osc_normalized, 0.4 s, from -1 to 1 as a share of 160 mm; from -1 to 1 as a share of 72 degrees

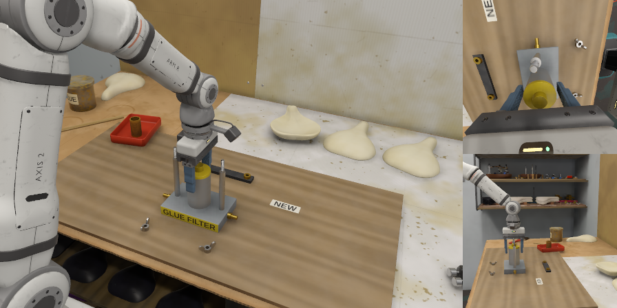R 493 -79 110, 0 0 -100, -100 1 0, 69. Base. Camera -181 -424 657, 79 31 -54, 38 -92 3

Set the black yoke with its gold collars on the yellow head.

[0.009, -0.002, 0.291, 0.000, 0.000, 0.000, -0.25, 0.000, 0.000, 0.000]
